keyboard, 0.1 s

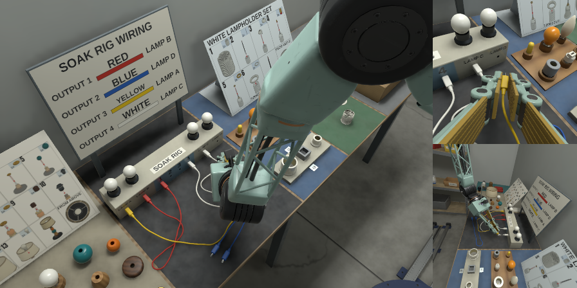R 32 853 633, -6 60 79, 100 0 8, 12. Base. Camera 944, 0 78 63, 100 0 0

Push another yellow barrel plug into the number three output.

> a12 s10 q5 x12
